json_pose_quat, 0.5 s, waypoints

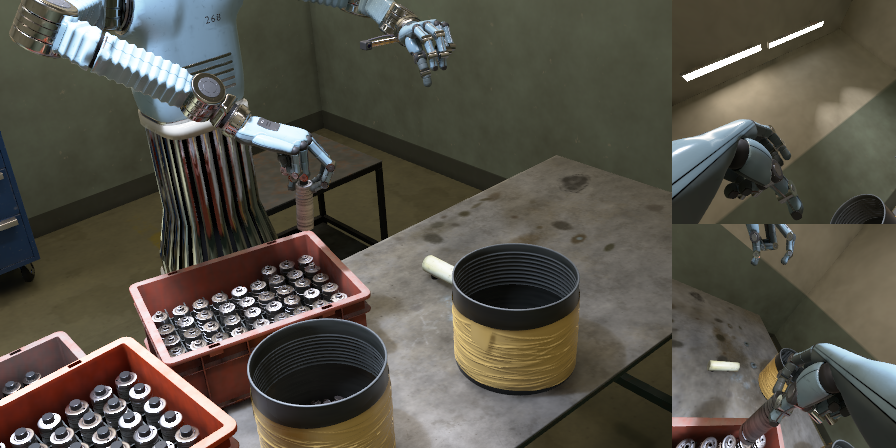R 526 -54 1127, 0 0 -100, 70 71 0, 24, tips 17 66 128, 26 105 127, 6 108 128, -10 65 57, -22 63 51. L 544 267 1258, 59 -24 -77, -72 28 -64, 65, tips 16 -48 128, 25 -130 127, 7 -129 127, -9 -63 72, -21 -61 62. Camera 1718 -819 1793, -72 50 -47, 61 79 -10
{"right": {"position": [0.526, -0.054, 1.127], "rotation": [0.001, -0.379, -0.925, -0.001], "gripper": 0.024, "thumb": [0.017, 0.066, 0.128], "index": [0.026, 0.105, 0.127], "middle": [0.006, 0.108, 0.128], "ring": [-0.010, 0.065, 0.057], "little": [-0.022, 0.063, 0.051]}, "left": {"position": [0.544, 0.267, 1.258], "rotation": [0.186, -0.527, 0.780, -0.283], "gripper": 0.065, "thumb": [0.016, -0.048, 0.128], "index": [0.025, -0.130, 0.127], "middle": [0.007, -0.129, 0.127], "ring": [-0.009, -0.063, 0.072], "little": [-0.021, -0.061, 0.062]}}

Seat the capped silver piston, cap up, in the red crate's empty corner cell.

{"right": {"position": [0.445, -0.201, 1.082], "rotation": [0.005, -0.450, -0.893, -0.001], "gripper": 0.010, "thumb": [0.018, 0.079, 0.125], "index": [0.024, 0.096, 0.125], "middle": [0.006, 0.096, 0.124], "ring": [-0.010, 0.065, 0.058], "little": [-0.021, 0.062, 0.052]}, "left": {"position": [0.538, 0.249, 1.268], "rotation": [0.297, -0.306, 0.890, -0.161], "middle": [0.007, -0.130, 0.127], "little": [-0.020, -0.060, 0.063]}}
